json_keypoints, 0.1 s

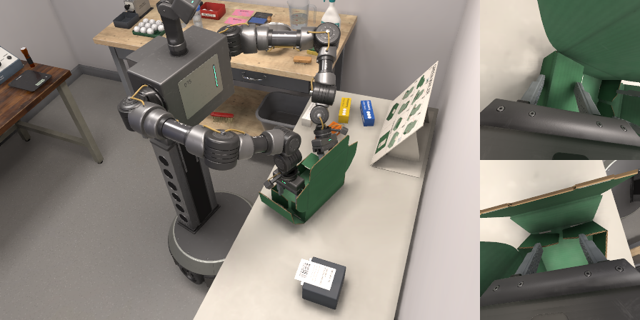R 545 -57 80, 1 0 -100, -99 12 -1, 71. L 593 154 79, 46 -38 -80, -11 -92 38, 58. Base. Camera 1085 -849 1292, -48 50 -72, 79 61 -11
{"right": {"points": [543.4, -57.0, 200.0, 590.3, -62.7, 80.6, 499.5, -51.6, 79.5]}, "left": {"points": [537.3, 200.2, 175.0, 588.6, 118.2, 94.0, 597.1, 189.9, 64.3]}, "base": [0.0, 0.0, 0.000]}

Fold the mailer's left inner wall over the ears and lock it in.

{"right": {"points": [544.7, -58.5, 189.4, 590.7, -64.3, 69.5, 499.2, -53.0, 69.3]}, "left": {"points": [538.6, 184.4, 168.3, 590.8, 119.4, 74.4, 599.7, 191.0, 58.8]}}
